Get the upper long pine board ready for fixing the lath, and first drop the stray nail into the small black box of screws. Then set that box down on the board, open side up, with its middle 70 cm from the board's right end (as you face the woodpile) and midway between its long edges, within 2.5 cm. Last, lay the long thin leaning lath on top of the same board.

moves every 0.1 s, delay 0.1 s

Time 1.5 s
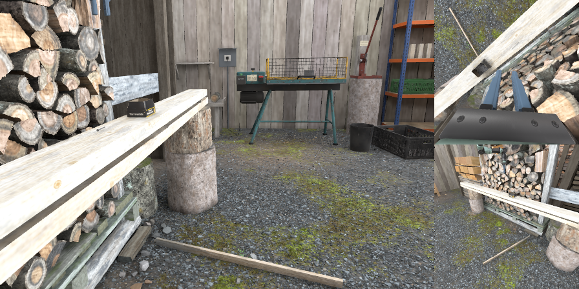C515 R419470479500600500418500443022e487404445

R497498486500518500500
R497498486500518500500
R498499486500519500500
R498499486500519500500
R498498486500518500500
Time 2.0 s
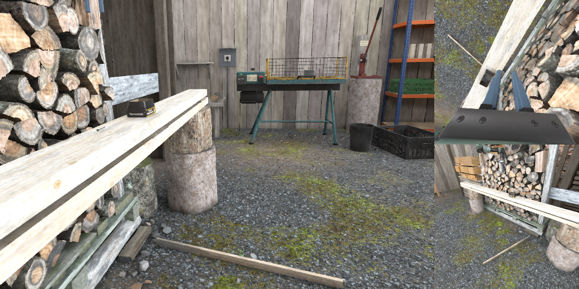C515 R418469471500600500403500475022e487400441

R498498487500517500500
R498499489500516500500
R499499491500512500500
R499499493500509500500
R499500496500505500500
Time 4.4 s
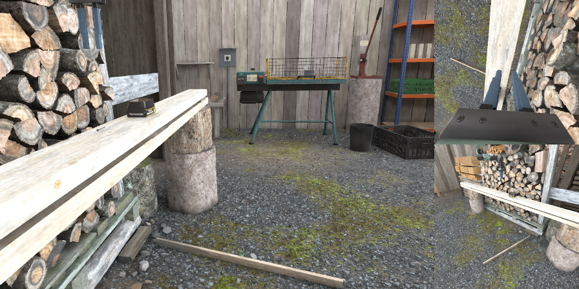C515 R417495465500600500400500503022e487423440

R500519500e500519500
R500519500e500519500
R500518500e500519499
R500519500e500520499
R500521500e500522500
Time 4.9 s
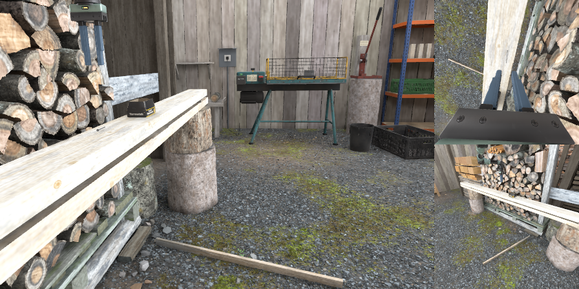C515 R417504465500600500400500502022e487431439

R500521500e501522500
R500522500e500522500
R500522500e500522500
R500522500e500522500
R500522500e500521500
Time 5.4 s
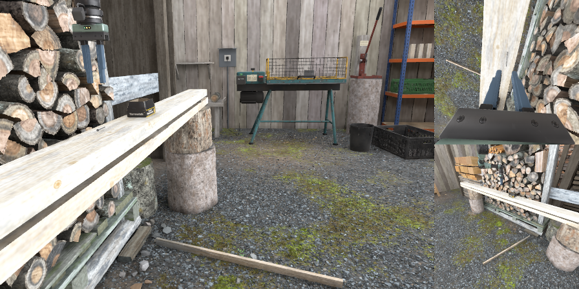C515 R417516465500600500400500502022e487443439

R500521500e500521500
R500521500e500521500
R500519501e500520499
R500516500e500519498
R500511500e501515499
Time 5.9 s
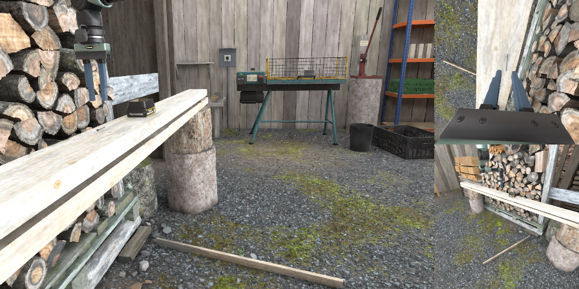C515 R417529466500600500400500503022e487457439

R500506500e501507499
Re500502500
hold
hold
hold
hold
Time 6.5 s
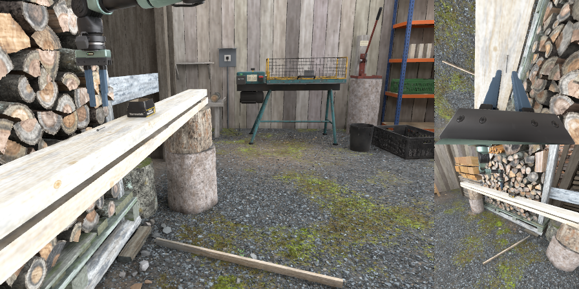C515 R417531465500600500400500502022e487459439

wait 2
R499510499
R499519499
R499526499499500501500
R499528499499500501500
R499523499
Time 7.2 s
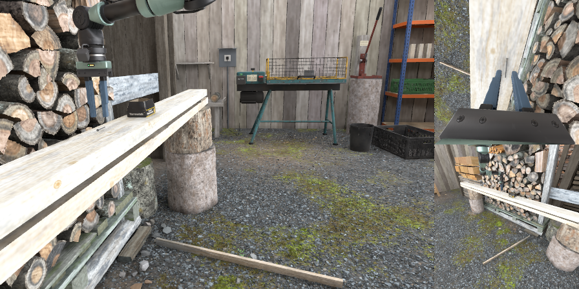C515 R417540465500600500400500502022e487462441

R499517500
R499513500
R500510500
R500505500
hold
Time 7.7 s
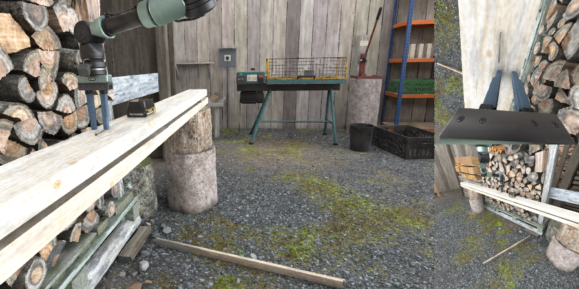C515 R416547465500600500400500502022e487465444

hold
hold
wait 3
R501495497
R503488491
R506488477500499501500
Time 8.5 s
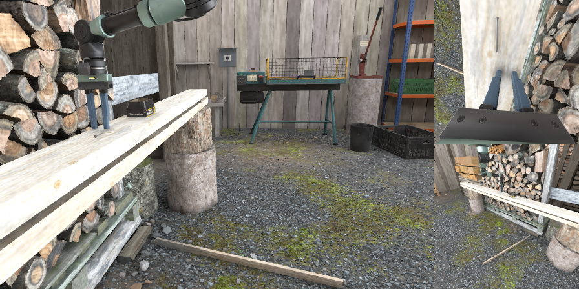C515 R417545464500600500400500503022e487465444

R510494465500498500500e515492485
R512498462
R510499466500499500500
R506505479
R502510490
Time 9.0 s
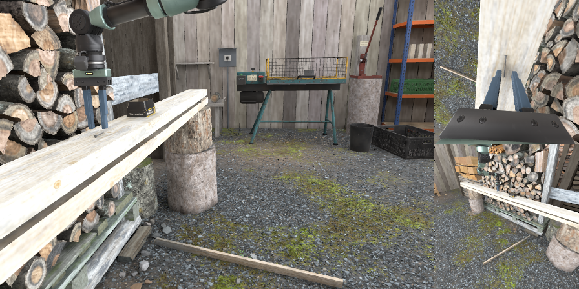C515 R422544446499600500400499500022e495462437

R501512498
R500510500
R500505500
hold
hold
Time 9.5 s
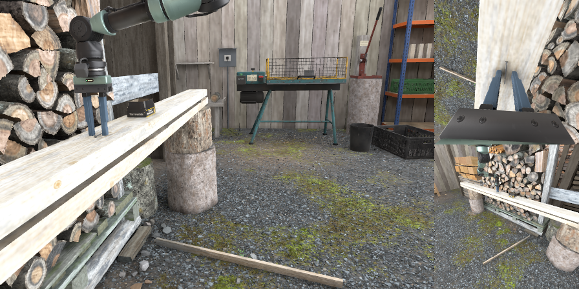C515 R422547446500600500400500500022e494464438

R500503500500500500478
hold
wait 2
R499503500
hold
R499498500
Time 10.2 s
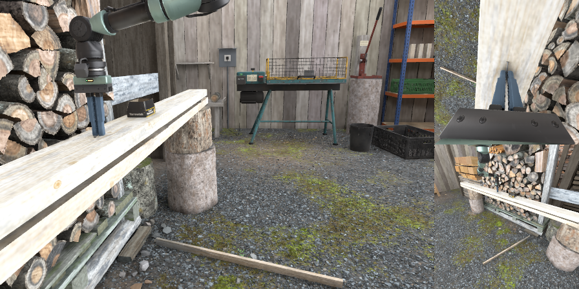C515 R422547445500600500400500500004e494464438

R499488500
R500474501
R501462504
R502461515
R503469530500501499500e498489495
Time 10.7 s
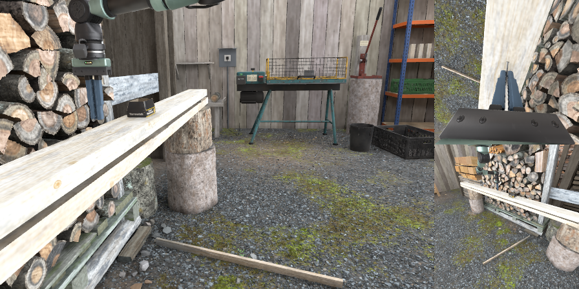C515 R422534447499600500400499500004e496460435

R505480542500502499500e494495500
R506492548500502500500e492503506
R506500551500502500500e490507510
R507502552e487508512
R507502552500502500500
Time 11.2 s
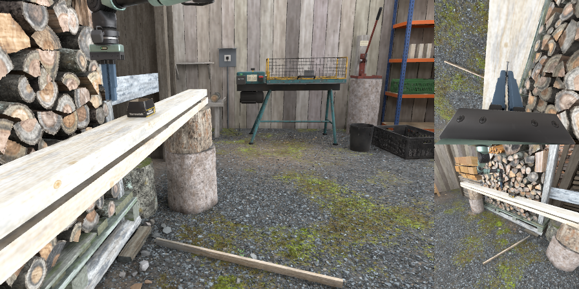C515 R425528471499600499400499503004e493459436

R506501551501502500500
R506501551501502500500
R506501551500502500500
R506501552500502500500
R506501551501502500500e478504525
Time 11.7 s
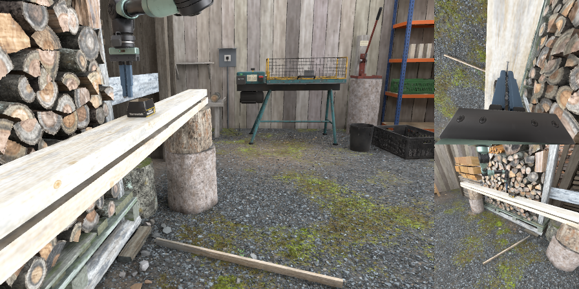C515 R429528503499600499400499507004e481465448

R506502548501502500500
R505501543500502500500
R504501535
R503501525501501500500
R502500515
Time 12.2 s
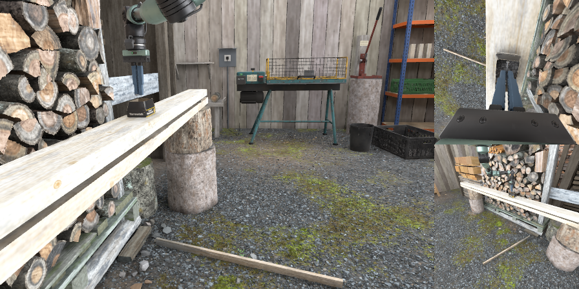C515 R432529523500600499401500510004e473466459

hold
R500500501
hold
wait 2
R500510501499501500500
R500519502
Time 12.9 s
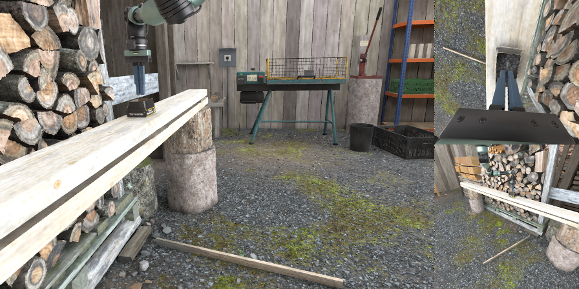C515 R432530525500600500401500511004e472467462

R500521502500501500500
R500518501
R500510501
hold
hold
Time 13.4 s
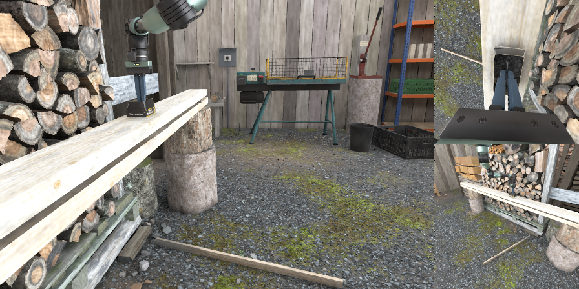C515 R432538526500600500401500512004e473470463

R500500500500501500512
hold
R500500500500500500500
hold
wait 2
R500491500
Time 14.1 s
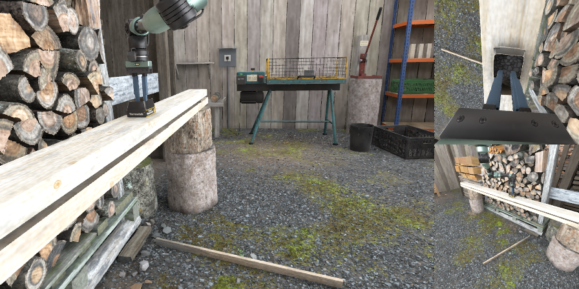C515 R432538526500600500401500512016e473470463

R500483500502500500500
R500485500507500499500
R500492501512500498540
R500496502516500498540e517506484
R500497503517500498540
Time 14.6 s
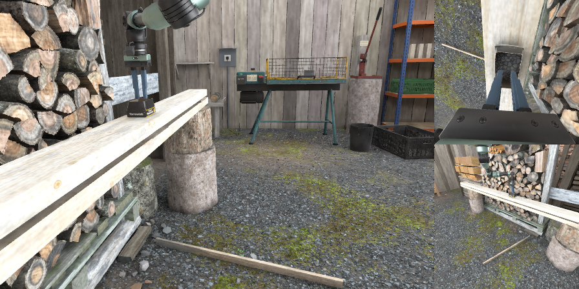C515 R432532527501599513401500512031e478470457

R501498502517500498540
R500498502517500498527
R500498502517500498500
R500498502517500498500
R500498501516500498500
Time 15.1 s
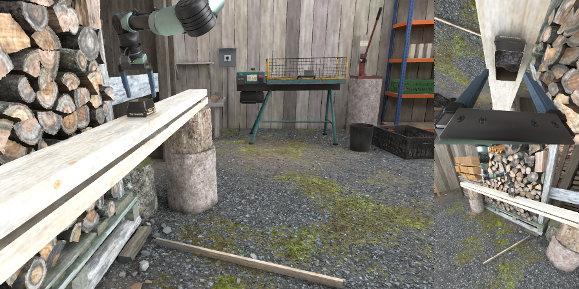C515 R433530528505590544401500512080e489477453

R500499500513500499500
R500499500510500499500
R500499501507500499500
hold
hold
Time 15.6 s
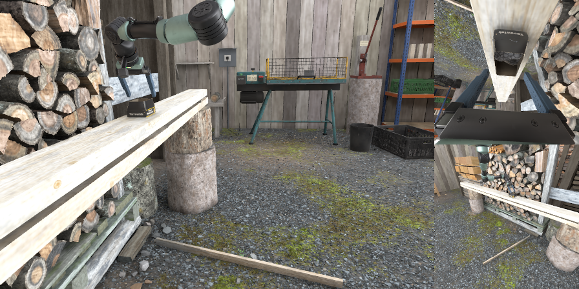C515 R432530528507579561401500512080e494480453

hold
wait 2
R500501500
R500504500
R501506500
R501506500
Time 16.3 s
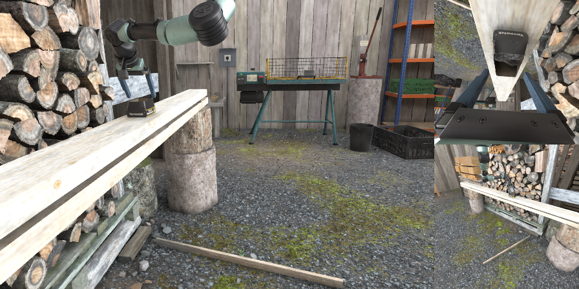C515 R433531528507579561401500512080e494480454

R500505500
R499505500
R500505500
R500505500
R500506499
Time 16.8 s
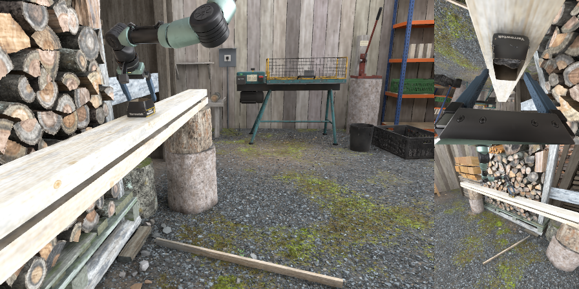C515 R433534528507579561401500512080e495481454

R500506500
R500505500
R500505500
R500505500
R500505500
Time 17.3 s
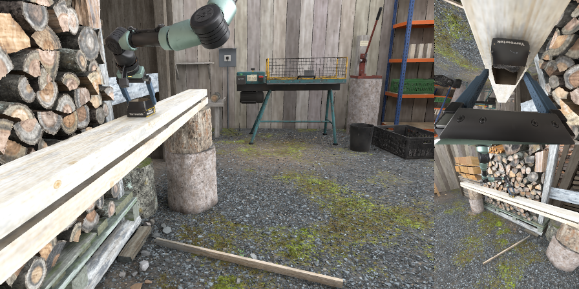C515 R432537528507579561401500512080e495482455

R500506500
R500506500e499499499
R500505501
R500505500
R500505500
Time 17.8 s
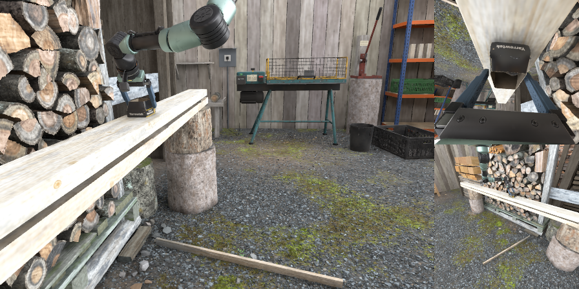C515 R433540528507579561401500512080e495482455

R500505500
R500505500
R500505500
R500505500
R500506500
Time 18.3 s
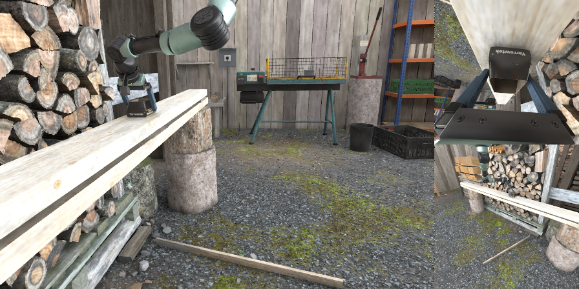C515 R433543528507579561401500512080e495483456

hold
R500502499
hold
R500500500
hold
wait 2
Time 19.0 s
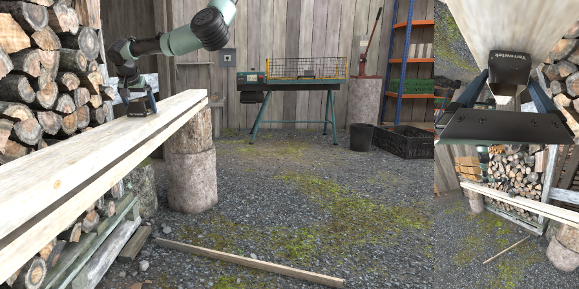C515 R433544528507579561401500512080e495483457

R500500500500500500493
hold
hold
R501500500500500500493
hold
hold
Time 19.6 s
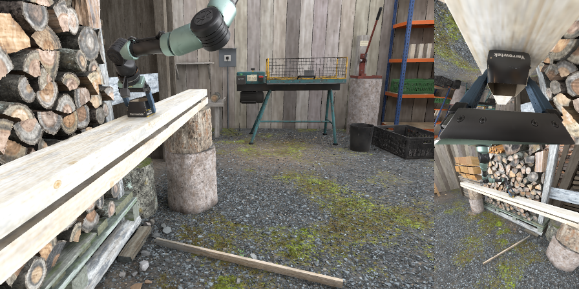C515 R432544528507579561401499512072e495483457

R500495501
R501485502500500500493
R501478511500499500504
R502478524500497500500
R504485539501495500500
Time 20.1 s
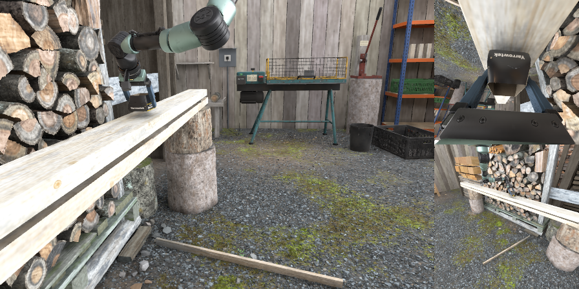C515 R433538532507580560401500511071e495482456

R505493549501493500500e494507516
R506499554501493500500e492507521
R506500554501493500500e491508524
R506500554501493500500e491507527
R506500554500493501500e490506529
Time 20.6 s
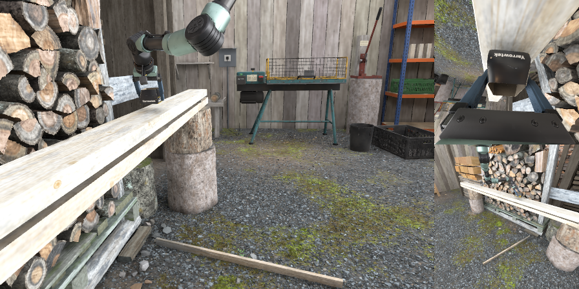C515 R436536559499579561400500498071e491486466

R506500554500493501500e489504531
R506500554501493500500e488503532
R505500553501493500500e487500534
R505500553501493501500e487497536
R505500554501493501500e487495539
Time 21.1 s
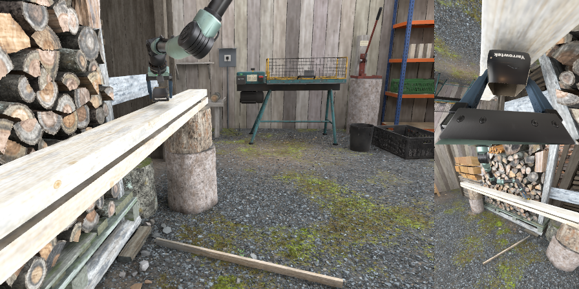C515 R440538592490579560401500484071e483487487

R505500554500492500500e487492542
R505499553500492500500e488489544
R504499553501493501500e490486546
R504499553501493501500e494483549
R504499553501493501500e499481553
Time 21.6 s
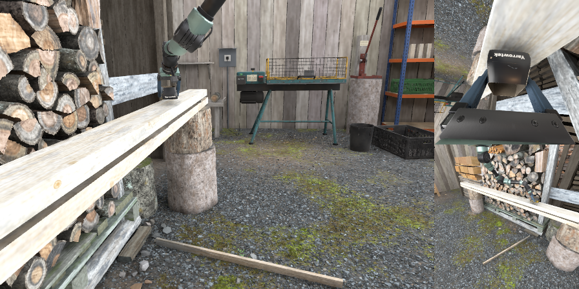C515 R443539619483579558404500472071e478482507

R504498548501494501500e502480551
R503498542501495501500
R501497533500495501500
R501497523
R500496514501498501500
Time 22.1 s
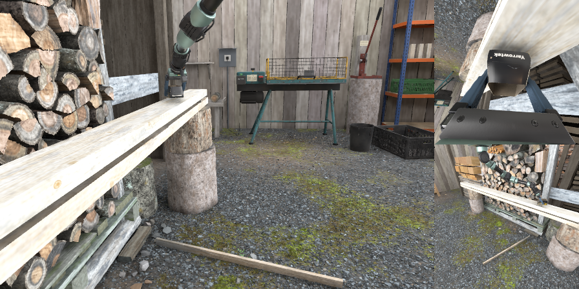C515 R447540642477579556408500462071e482470536

hold
R498497501
R499498500
hold
hold
R500502500
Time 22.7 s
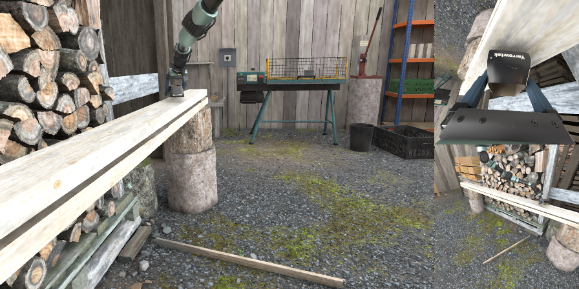C515 R446539644475579556408499461071e482469538

R500506499
R500508499
R499508499
R500507500
R500506500
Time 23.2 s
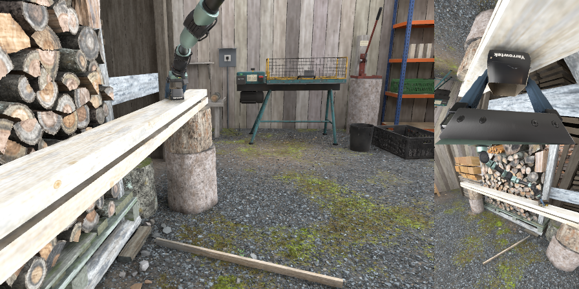C515 R446543644476579556408499461071e485469540

R500503500
R500504500499500500510
hold
hold
hold
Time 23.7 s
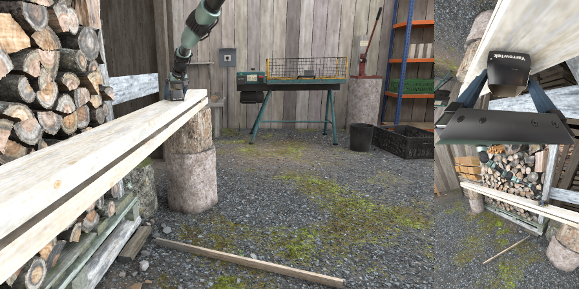C515 R446545644476579556408499461080e485468542

R500500499
hold
hold
hold
hold
R501490498
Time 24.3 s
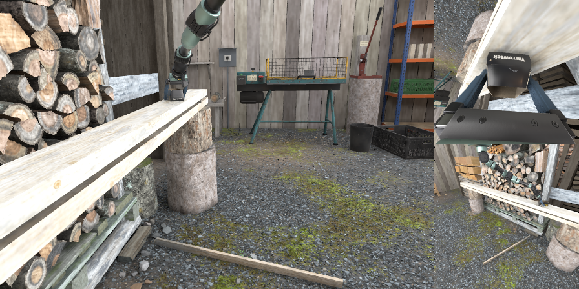C515 R446545644475579556408499461080e485468542

R503477495
R505465490
R509460487500499499500
R523471480497497498500e491510476
R536485474495494497500e500514479
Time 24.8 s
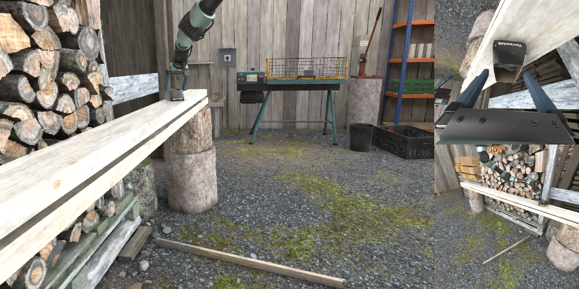C515 R449531640475579556408500460080e479472531

R544498471494492497500e508518484
R547504470493491497500
R549506470493491496500
R549507470493491495500
R548508470493491495500
